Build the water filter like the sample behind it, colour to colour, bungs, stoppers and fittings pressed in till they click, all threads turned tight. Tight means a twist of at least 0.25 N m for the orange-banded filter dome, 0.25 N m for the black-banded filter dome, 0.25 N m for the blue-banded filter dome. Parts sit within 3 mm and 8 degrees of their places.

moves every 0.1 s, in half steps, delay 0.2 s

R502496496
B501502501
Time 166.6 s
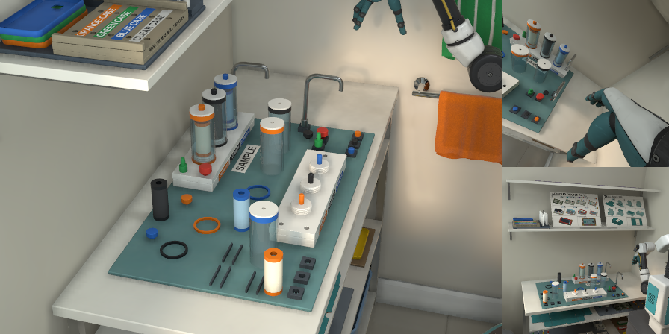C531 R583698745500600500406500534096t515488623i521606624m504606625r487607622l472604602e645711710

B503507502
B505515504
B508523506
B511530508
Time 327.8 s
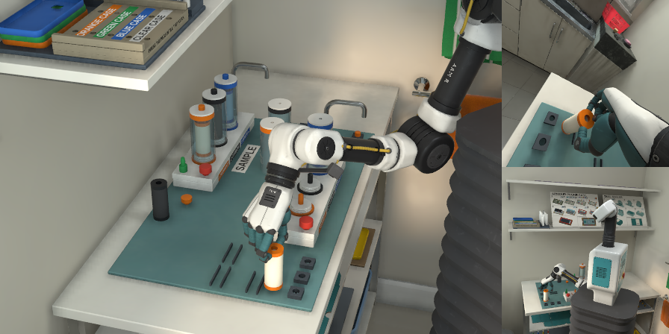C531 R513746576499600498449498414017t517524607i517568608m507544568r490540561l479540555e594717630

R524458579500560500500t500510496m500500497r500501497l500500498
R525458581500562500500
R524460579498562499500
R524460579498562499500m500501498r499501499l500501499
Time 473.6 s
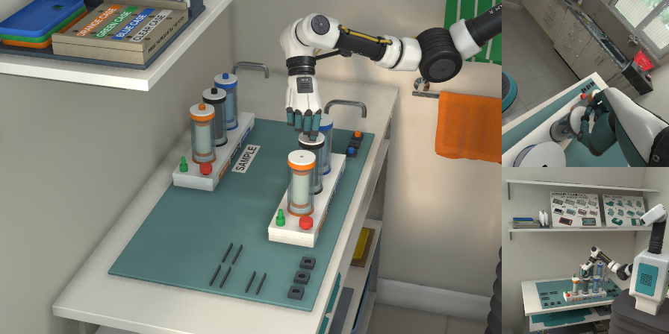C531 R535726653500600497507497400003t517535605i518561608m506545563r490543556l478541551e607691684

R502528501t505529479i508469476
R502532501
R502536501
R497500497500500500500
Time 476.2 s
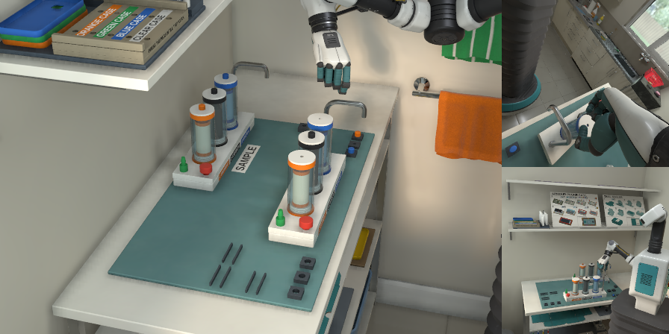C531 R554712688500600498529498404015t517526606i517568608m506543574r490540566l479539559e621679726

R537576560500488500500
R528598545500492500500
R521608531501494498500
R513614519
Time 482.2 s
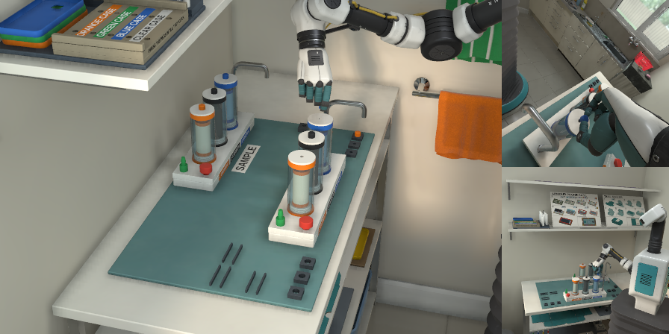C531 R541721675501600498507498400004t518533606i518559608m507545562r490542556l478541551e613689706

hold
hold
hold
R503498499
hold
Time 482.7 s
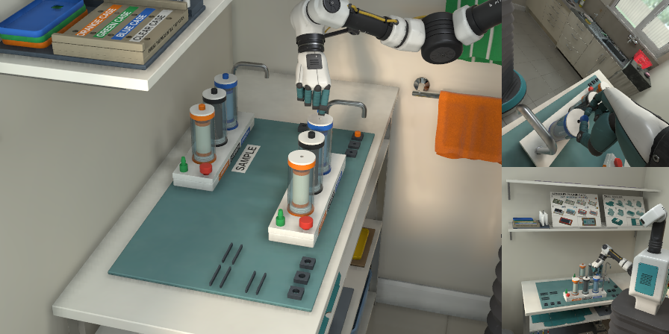C531 R541722674500600498506498400004t518533606i518559608m507545562r490542556l478541551e613689706

R504498500
hold
hold
hold
R503500499
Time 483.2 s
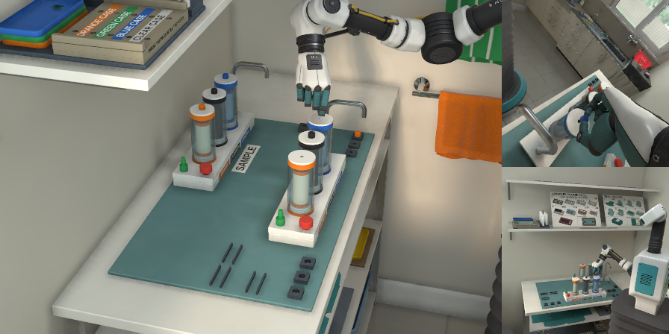C531 R541722674500600498506498400004t518533606i518559608m507545562r490542556l478541551e613689706

R502504496
R502508496
R503510497
R503510499
R503508499
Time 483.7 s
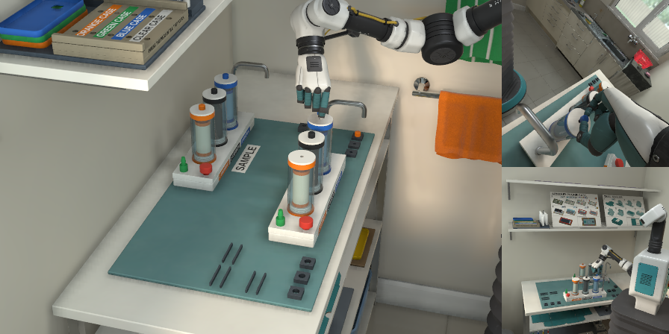C531 R541724674500600498506498400004t518533606i518559608m507545562r490542556l478541551e613690705

R503504499
hold
hold
hold
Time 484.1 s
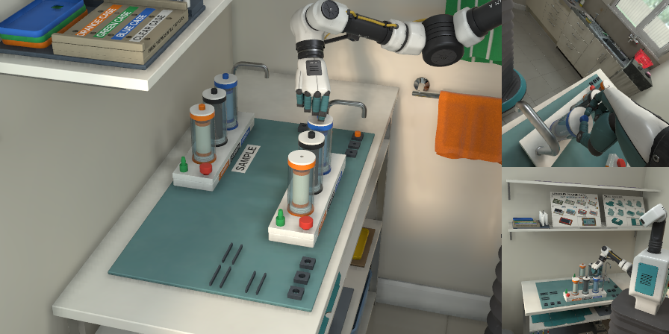C531 R541726674500600498506498400004t518533606i518559608m507545562r490542556l478541551e614690705

R503498499t500514492i503484489m500500502r500500501l500500501
R504502500t502524484i506475480m500499502
R504506502t503530478i507471474
R504510502i506471473m500500499r500501500
R502514501t505531477i507470473r500501499l501500499
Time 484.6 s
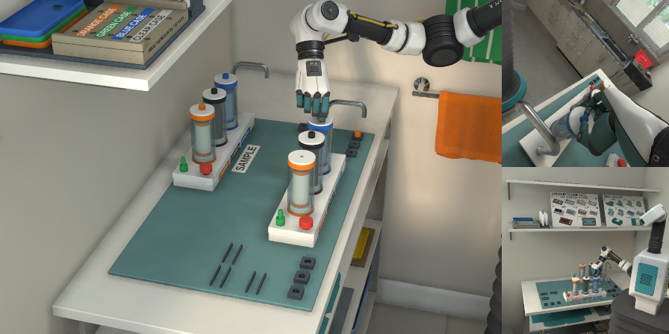C531 R541726674500600498506498400003t517533606i519559608m507545564r490542557l478541552e614690705

R502518501t505530478
R503520499
R503524499
R503528499t506529478i508468475
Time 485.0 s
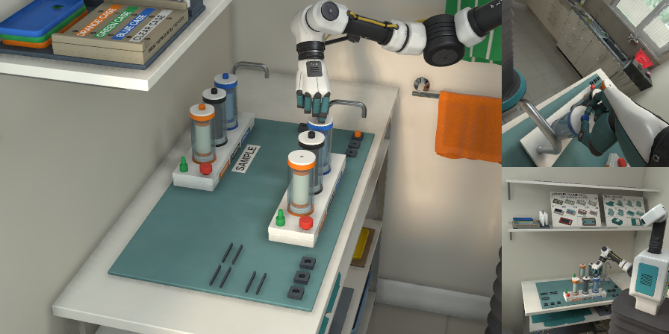C531 R541727675500600497506498400003t517535605i518561607m507545563r490543556l478541551e614690705

R503530499
R499500497500500500500
R500498496501500498500t506528481i508467478
hold
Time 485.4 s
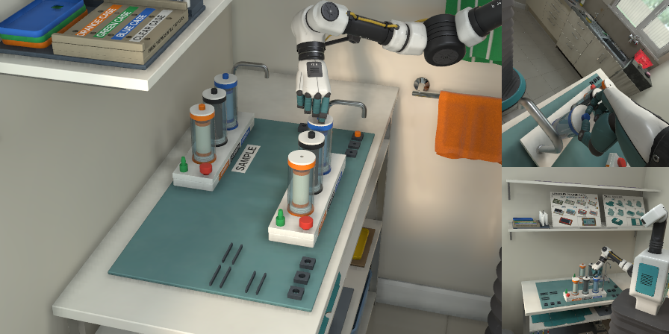C531 R541727675499600497506497400003t517536604i518562606m507545563r490543556l478541551e614690705

Rt505527478i508467475
hold
hold
R502500495t504523484i507471481
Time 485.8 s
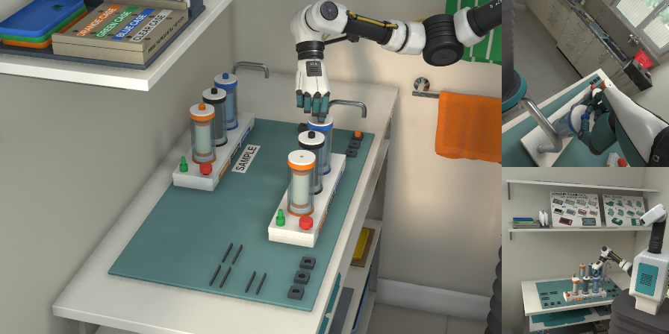C531 R541727675500600497506497400002t517537605i518562607m507545563r490543556l478541551e614690705

R503498499t501510495i502487495
R503496499t500499500i500501500
R502494501t500497500i500504499
R502484501t500495500i499506499
R504468502500500500500t500490502i499508500m500499505r500499504l500498502
R510446511i499504501m500498507l500498505
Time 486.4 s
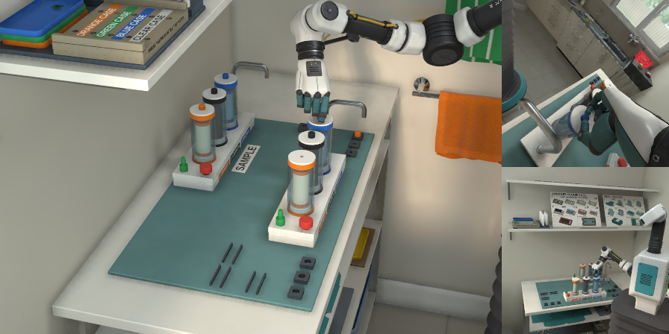C531 R541726675500600498506498400005t517534606i518564607m507545563r490543556l478541551e614690705

R519436526500498500500t500495500i500501500m500499509r500497504l500499504
R535442555500494500500i500499500r500499505l500500503
R550460579500492500500m500501504r500499505
R556480595500490500500m500500502l500500502
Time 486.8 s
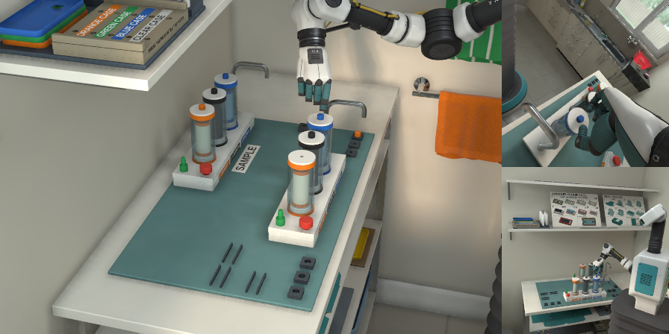C531 R543717679500600498507498400015t517526607i517569608m507543571r490541561l478540555e615685714

R557500598500490500500
R553530587498492499500m500500501r500500502
R548560574501494498500r500500501l501500502
R541580564501494498500
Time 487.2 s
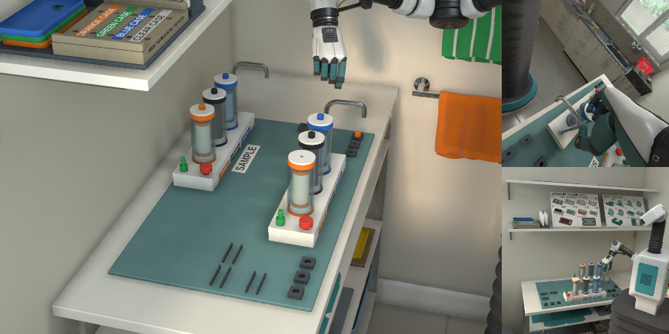C531 R553714697500600498514498401015t517526606i517568607m507543574r490540565l478540557e626673734

R537586560500494500500
R535590559500494500500l500500501
R535590559500494500500l500499501
R534592557500494500500
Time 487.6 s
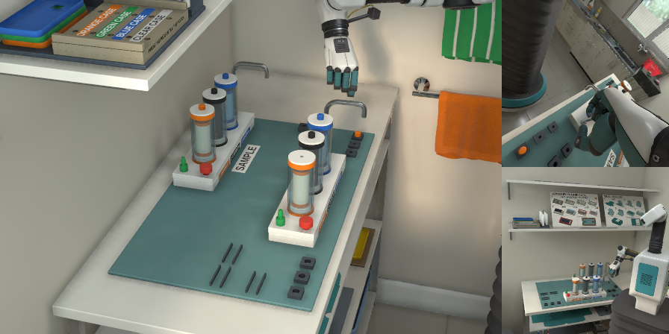C531 R561731711500600497518497402015t517526606i517568607m507544574r490540566l479540559e632672739

R533592554502494501500
R530590546
R526582540503496499500
R519560526
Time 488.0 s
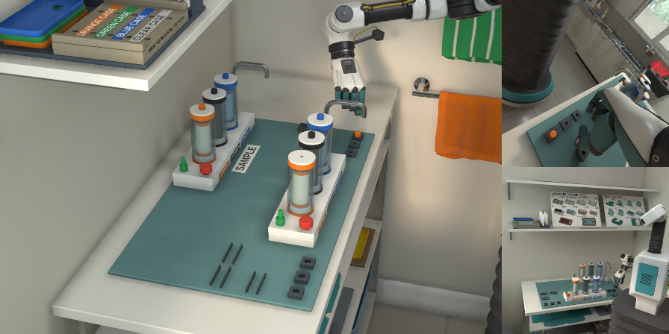C531 R567750723500600497521497402015t517526606i517568607m507544574r490540566l478539560e633680735

R515538515
R507516508502498501500
hold
hold
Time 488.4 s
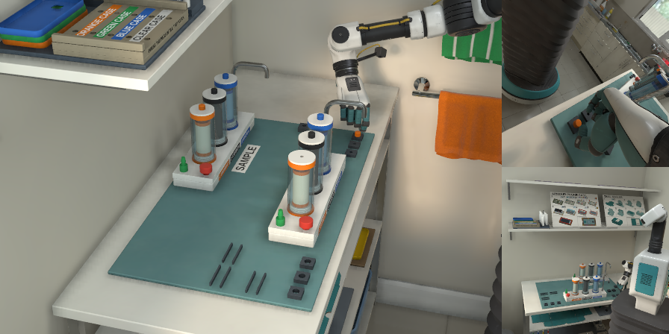C531 R571762728501600498523498403015t517526606i517568607m507544574r490540566l478539560e632685730

hold
hold
R501504498
R500514500i500499500
R501520498500502500500
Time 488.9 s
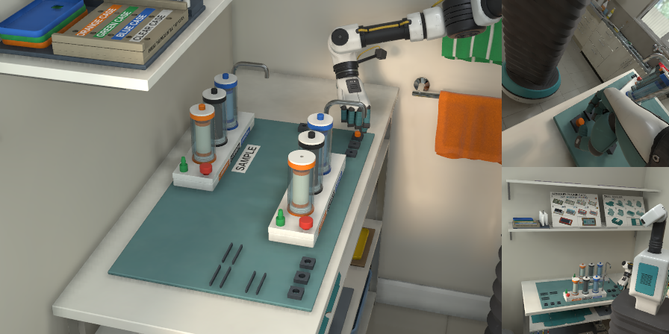C531 R571762728501600498524498403015t517526606i517568607m507544574r490540566l478539560e631685730

R502520496
hold
R502502496
hold
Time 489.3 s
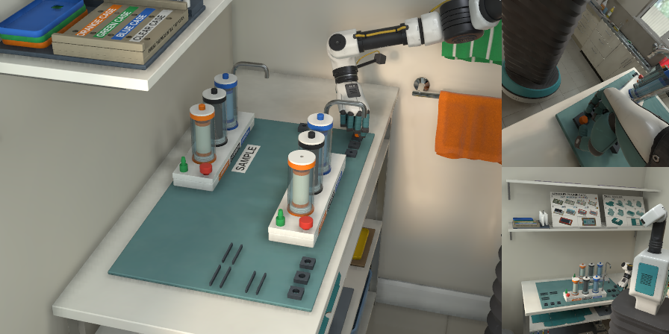C531 R570767728501600498523498403015t517526606i517568607m507544574r490540566l478539560e629687726

hold
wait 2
Rt500505500i500495500
hold
hold
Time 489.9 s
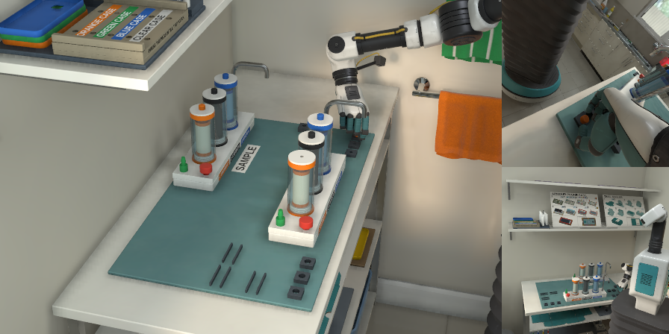C531 R570767728501600498523498403014t517527606i517567608m507544574r490540566l478539560e629687726

Ri500495500
Rt500501500i500495500
Rt500502500
Rt500503500i501495500
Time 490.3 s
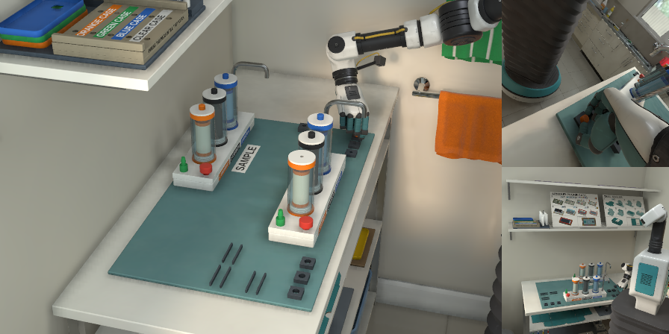C531 R570767728501600498523498403006t517531606i518561608m507544574r490540566l478539560e629687726

Rt500499500i500499500
Rt501502499i501497498m500500499r500500499l500500499
Rt501505497i501494496m500500497r500500497l501500497
Rt501507497i501493496
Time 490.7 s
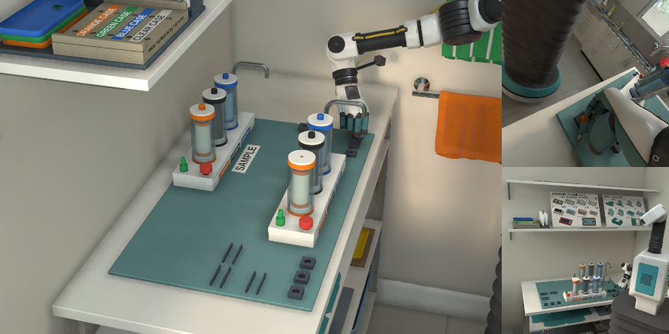C531 R570767728501600498523498403005t517531606i518559608m507544574r490540566l478539559e629687726

R503494497m500500497r500500497l501501497
R503490497t500507497i501491496m500500497r500500497l501501497
R503484497m500500497
R503480497i502491496m500500497r500500497l500500498
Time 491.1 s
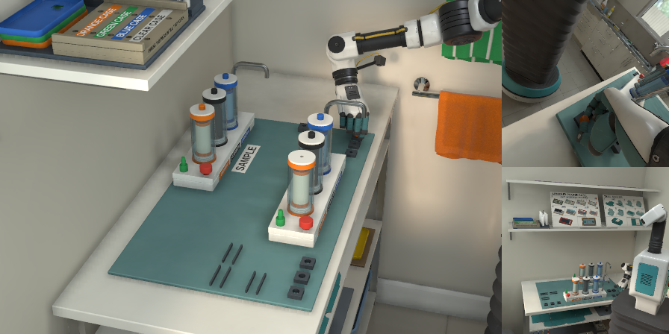C531 R570766728501600498523498403003t518533606i518559608m507544570r490540562l479540556e629687726

R501474494m500500497r500500497l500500498
R497464488500502500500
R490444474500506500500m500500497r500501497l500501498
R486424459499510502500
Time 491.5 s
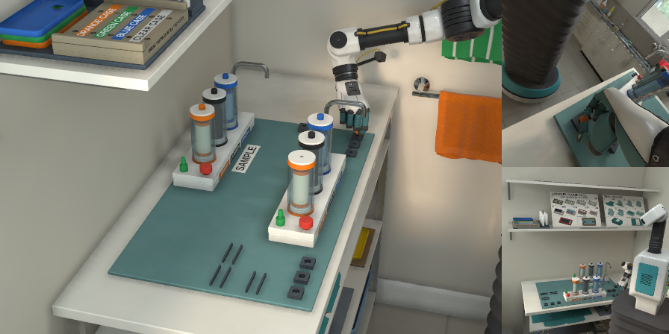C531 R570762728501600498522498403003t518533606i519559609m507544566r490540559l479540553e631685730

R481410445499514502500
R479404438498516499500m500501498r500501499l500501499
R477402435498516499500
R475402434498516499500
